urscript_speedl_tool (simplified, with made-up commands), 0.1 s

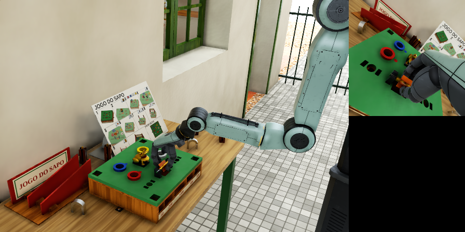R -15 736 1122, -1 100 1, -86 -1 51, 15, tips 19 38 148, 30 72 149, 8 73 149, -14 52 67. Base. Camera 857, 2 42 91, 100 -4 0

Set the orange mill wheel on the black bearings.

speedl(in_tool([0.000, 0.000, 0.000, 0.00, 0.00, 0.00]), a=5)
rq_move(178)
set_thumb([0.000, -0.017, 0.001])
set_index([0.000, 0.013, -0.001])
set_middle([0.000, 0.014, -0.001])
set_ring([0.000, 0.010, 0.010])
set_base([0.000, 0.000, 0.00])
